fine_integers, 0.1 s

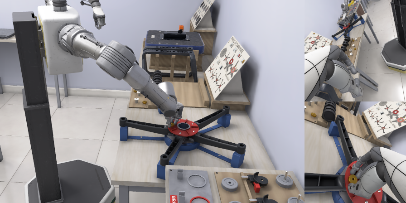R 463 -432 878, 0 -1 -100, 82 58 -1, 21, tips 15 32 134, 26 70 135, 6 69 135, -11 47 60. L 365 579 1093, 0 0 -100, -17 99 0, 4, tips 17 -36 122, 19 -66 124, 7 -47 80, -11 -43 71. Base. Camera -117 -1516 1620, 36 81 -46, 92 -38 4
46325,-43232,87820,14455,27884,-96,2146,1550,3174,13376,2589,6985,13519,616,6895,13544,-1065,4670,6029,36539,57877,109260,2684,-31298,5,394,1729,-3614,12230,1855,-6566,12367,718,-4690,8004,-1080,-4310,7132,0,0,0

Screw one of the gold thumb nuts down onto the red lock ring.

46334,-43269,88403,9872,29811,-96,2383,1551,3030,13375,2592,6991,13507,615,6937,13494,-1064,4609,6039,36529,57895,109246,2684,-31300,18,363,1708,-3601,12231,1830,-6532,12363,714,-4700,8025,-1083,-4332,7103,-5,2,3
